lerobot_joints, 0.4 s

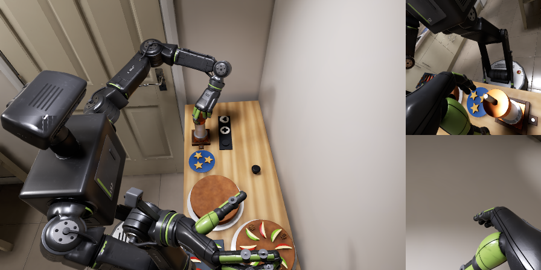R joints 58 14 -3 134 -11 -89 94, 487 -276 572, 94 30 17, 27 -94 20, 96, tips 15 -12 123, 21 106 124, 4 106 125, -13 107 122, -28 104 102. L joints 111 59 -117 84 135 -98 -112, 407 331 190, 0 1 -100, 70 71 1, 73, tips 15 -3 124, 23 -91 125, 6 -91 125, -10 -40 66, -21 -39 59. Torso joints 466. Base. Camera 416 -413 992, -2 62 -78, 100 -3 -5
{"right_j1.pos": 58.1, "right_j2.pos": 13.9, "right_j3.pos": -2.5, "right_j4.pos": 134.0, "right_j5.pos": -11.3, "right_j6.pos": -89.0, "right_j7.pos": 93.6, "right_grip.pos": 100, "right_thumb_x.pos": 14.9, "right_thumb_y.pos": -12.0, "right_thumb_z.pos": 123.1, "right_index_x.pos": 21.1, "right_index_y.pos": 105.6, "right_index_z.pos": 124.2, "right_middle_x.pos": 3.9, "right_middle_y.pos": 106.3, "right_middle_z.pos": 125.3, "right_ring_x.pos": -12.5, "right_ring_y.pos": 106.7, "right_ring_z.pos": 121.6, "right_little_x.pos": -28.1, "right_little_y.pos": 104.4, "right_little_z.pos": 102.2, "left_j1.pos": 111.1, "left_j2.pos": 58.9, "left_j3.pos": -116.7, "left_j4.pos": 83.8, "left_j5.pos": 135.1, "left_j6.pos": -97.7, "left_j7.pos": -112.4, "left_grip.pos": 76, "left_thumb_x.pos": 15.1, "left_thumb_y.pos": -2.9, "left_thumb_z.pos": 124.1, "left_index_x.pos": 23.4, "left_index_y.pos": -90.8, "left_index_z.pos": 125.4, "left_middle_x.pos": 6.5, "left_middle_y.pos": -90.6, "left_middle_z.pos": 125.2, "left_ring_x.pos": -10.2, "left_ring_y.pos": -40.1, "left_ring_z.pos": 66.0, "left_little_x.pos": -21.2, "left_little_y.pos": -39.4, "left_little_z.pos": 59.4, "t1.pos": 465.6, "forward.pos": 0.0, "left.pos": 0.0, "turn_left.pos": 0.0}

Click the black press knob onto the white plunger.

{"right_j1.pos": 58.1, "right_j2.pos": 13.9, "right_j3.pos": -2.5, "right_j4.pos": 134.1, "right_j5.pos": -11.2, "right_j6.pos": -89.1, "right_j7.pos": 93.5, "right_grip.pos": 100, "right_thumb_x.pos": 14.9, "right_thumb_y.pos": -12.0, "right_thumb_z.pos": 123.1, "right_index_x.pos": 21.1, "right_index_y.pos": 105.6, "right_index_z.pos": 124.3, "right_middle_x.pos": 3.9, "right_middle_y.pos": 106.3, "right_middle_z.pos": 125.3, "right_ring_x.pos": -12.6, "right_ring_y.pos": 106.7, "right_ring_z.pos": 121.6, "right_little_x.pos": -28.1, "right_little_y.pos": 104.3, "right_little_z.pos": 102.2, "left_j1.pos": 111.0, "left_j2.pos": 64.0, "left_j3.pos": -117.1, "left_j4.pos": 89.5, "left_j5.pos": 136.0, "left_j6.pos": -75.0, "left_j7.pos": -83.6, "left_grip.pos": 75, "left_thumb_x.pos": 14.9, "left_thumb_y.pos": -3.1, "left_thumb_z.pos": 124.2, "left_index_x.pos": 23.5, "left_index_y.pos": -91.3, "left_index_z.pos": 125.4, "left_middle_x.pos": 6.6, "left_middle_y.pos": -91.2, "left_middle_z.pos": 125.2, "left_ring_x.pos": -10.3, "left_ring_y.pos": -40.2, "left_ring_z.pos": 65.3, "left_little_x.pos": -21.6, "left_little_y.pos": -39.2, "left_little_z.pos": 58.9, "t1.pos": 465.6, "forward.pos": 0.0, "left.pos": 0.0, "turn_left.pos": 0.0}
